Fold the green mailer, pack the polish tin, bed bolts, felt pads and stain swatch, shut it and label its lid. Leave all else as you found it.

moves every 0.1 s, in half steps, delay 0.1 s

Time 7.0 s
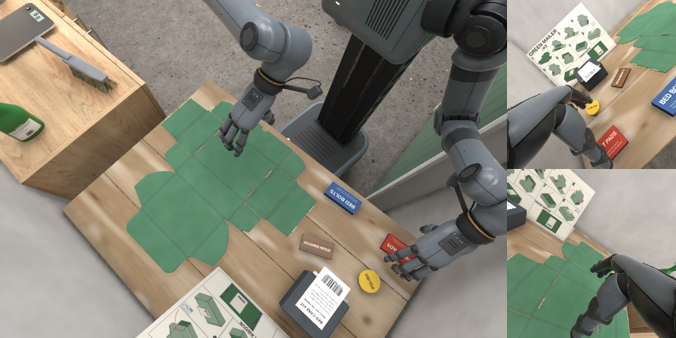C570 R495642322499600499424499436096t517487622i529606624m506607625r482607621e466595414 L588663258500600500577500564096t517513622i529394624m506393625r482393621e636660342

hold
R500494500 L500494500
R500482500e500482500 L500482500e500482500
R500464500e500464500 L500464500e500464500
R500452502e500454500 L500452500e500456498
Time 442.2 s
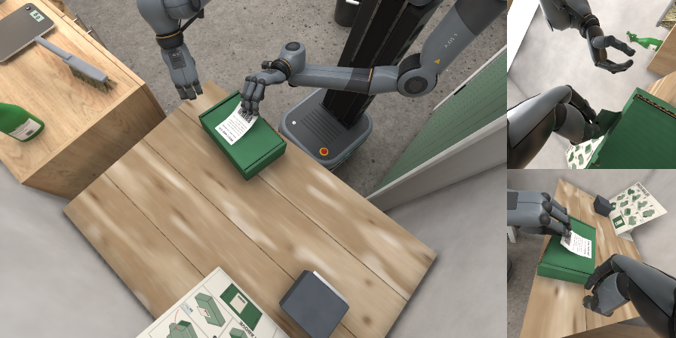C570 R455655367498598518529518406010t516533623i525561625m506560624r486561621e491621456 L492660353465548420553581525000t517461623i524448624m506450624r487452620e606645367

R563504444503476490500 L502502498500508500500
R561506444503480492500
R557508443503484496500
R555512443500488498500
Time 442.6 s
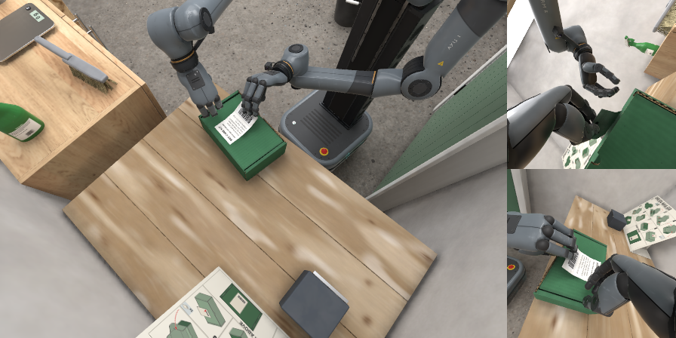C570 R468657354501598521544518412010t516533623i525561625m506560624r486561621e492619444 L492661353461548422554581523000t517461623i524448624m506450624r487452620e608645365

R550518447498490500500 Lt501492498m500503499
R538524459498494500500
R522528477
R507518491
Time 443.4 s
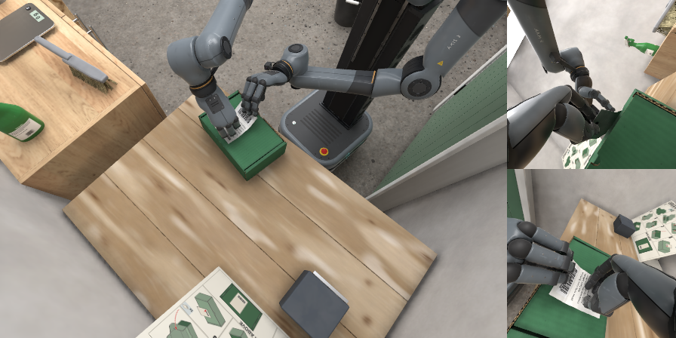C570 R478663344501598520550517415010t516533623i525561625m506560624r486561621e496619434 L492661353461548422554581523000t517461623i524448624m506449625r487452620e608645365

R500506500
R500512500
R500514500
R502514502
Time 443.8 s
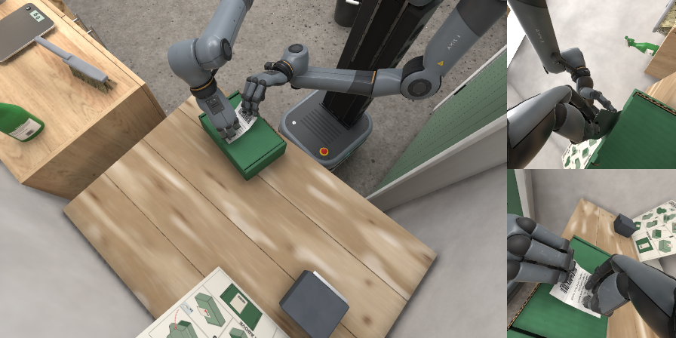C570 R478664344501598520550517415010t516533623i525559624m506560624r486560621e497619434 L492661353461548422554581523000t517461623i524448624m506449625r487452620e608645365

R500516502
R500516502
R497516504 Li500506498m500505498
R497518504i500503501m500502502
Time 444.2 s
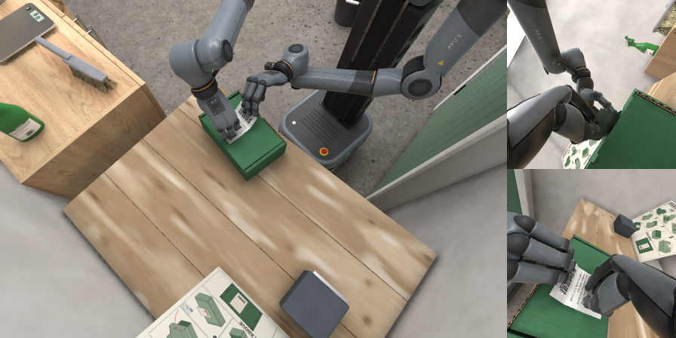C570 R478665343500598519550517415008t516533623i524558624m506558623r486559620e497619434 L492661353461548422554581523000t517461623i524448624m506449625r487452620e608645365

Ri500504501m500503502
Rr500503501
R497518506i500506502m500504503
Rm500505503r500504502
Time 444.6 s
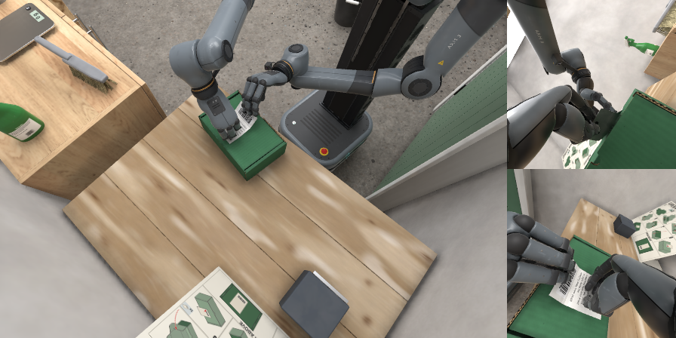C570 R478665343500598519550516415007t516534623i524557623m506558623r486558620e497619434 L492661353461548422554581523000t517462623i524448624m506450625r487452620e608645365

Ri501507502
R497520506m500506503
Ri501507502r500504501
Ri501508502m500506503
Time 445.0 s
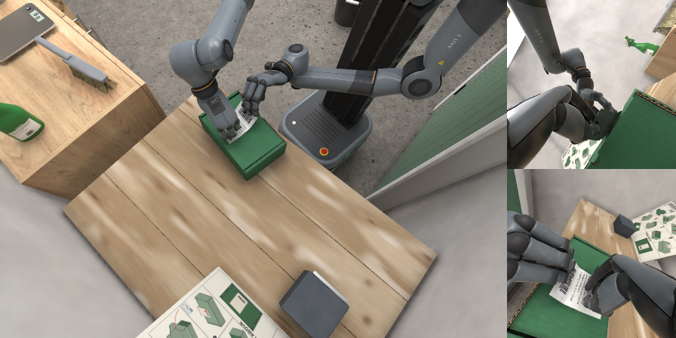C570 R478664343500598519550516415008t516534623i524558624m506558624r486559621e497619434 L492661353461548422554581523000t517462623i524448624m506450625r487452620e608645365

Rr500504501 Lt500499500i500498500m500498500r500498500
Ri501509502m500507503r500504502 Lt501500500
Ri501509503m500507504 Lt500499500i500498500m500497500r500498500
Lt500499500i500498500r500498500
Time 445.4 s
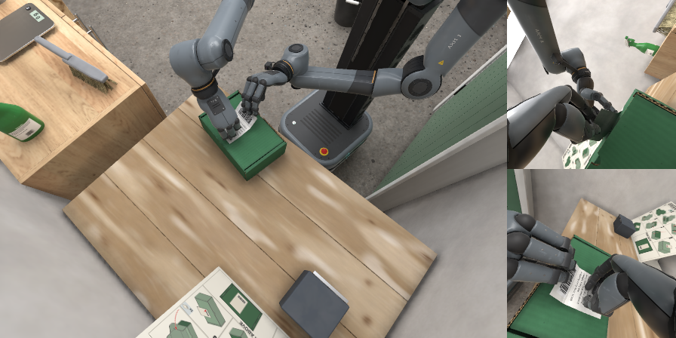C570 R478664343500598519550516415009t516534623i525559624m506559624r486560621e497619435 L492661353461548421554581523000t518463624i524447624m506448625r487451620e608645365

Rm500507504 Li500498500m500497500r500498500
Rr500504501 Li500498500r500498500
Rm500507504 Li500498500m500497500r500498500
R498520502m500508504 Li500498500r500498500
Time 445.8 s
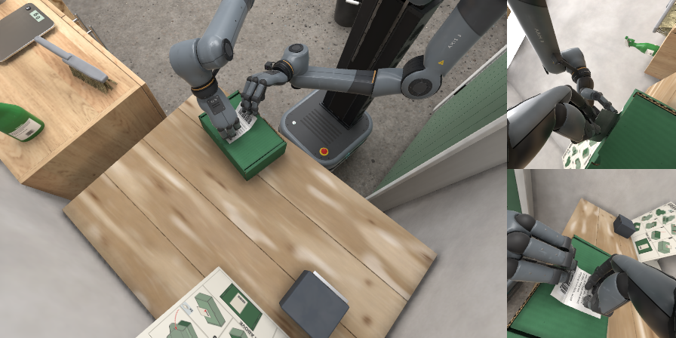C570 R478664343500598519550516415009t516534623i525560625m506559624r486560621e497619435 L492660353461548421554581523002t518463624i524444624m506445625r487449620e608645365

Li500498500m500497500r500498500
Li500498500r500498500
Li500498500m500497500r500498500
Li500498500r500498500
Rm500509504r500503501 Li500498500m500497500r500498500
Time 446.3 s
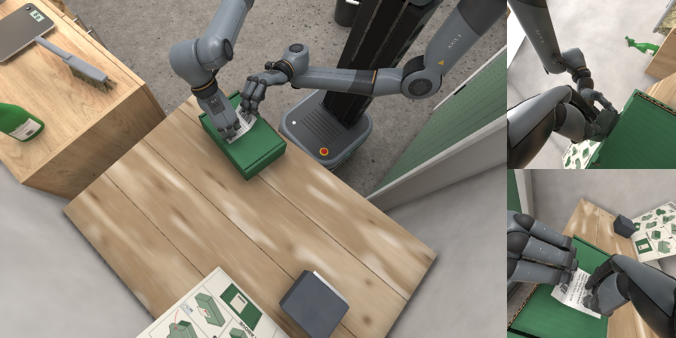C570 R478664343500598519550516415010t516534623i525561625m506559624r486561621e497619434 L492660353461548421554581523005t518463624i525442624m506442625r487446620e608645365

Li500498500m500497500r500498500
Rr500502501 L502502500i500497500m500497500r500498500
Ri501506501m500510504 L504502503i500497500m500496501r500498500
L505500505i500497500m500496501r500498500
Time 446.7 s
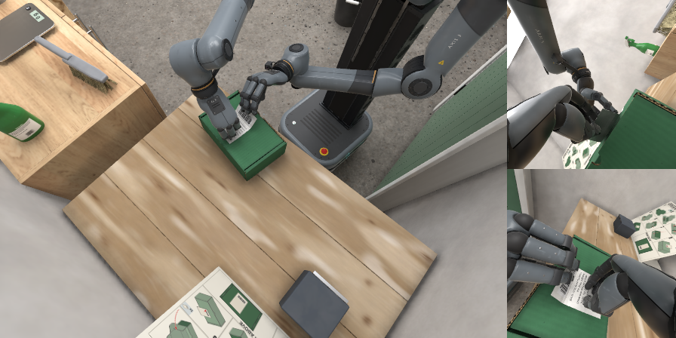C570 R478664343500598519550516415010t516534623i525561625m506559624r486561621e497619434 L493660353461548422554581523008t518463624i525439624m506438625r487444620e608645365

L505500505i500496501m500496501r500498500
L505500505i500496501m500496501r500498500
R499520504m500511504 L507498507i500496501m500496501r500498500
R499518504 L507498507i500497500m500496500r500498500
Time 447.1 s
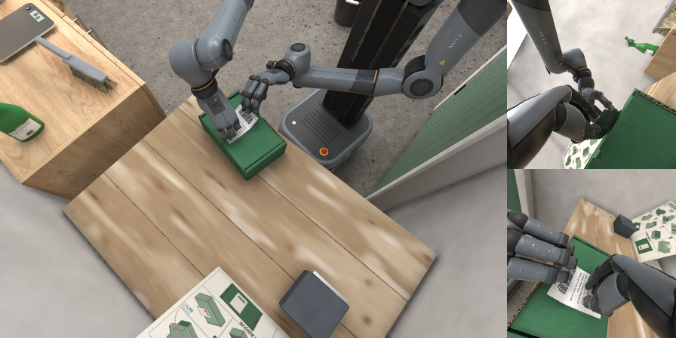C570 R478664343500598519550516415010t516534623i525561625m506559624r486561621e497619434 L494661354461548422554581523013t519464625i525435625m506434626r486441620e609645365

L496500497i500497500r500498500
Rr500501500 Lt498498499i500497500r500498500
Ri500504500 L496500497i500496500r500497500
Ri500503500 Lr500497500
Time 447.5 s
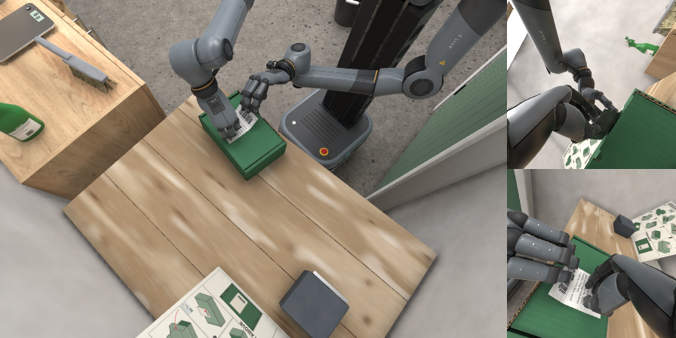C570 R478664344500598519550516415011t516534623i525562625m506560625r486561621e497619435 L494661354461548421554581523016t518463624i525431625m506430626r486439620e609645365

Rm500511504 Lr500497500
Ri500502501 Lr500497500
Ri500501501 Lr500496500
R498518502r500500501 Li500499500m500498500
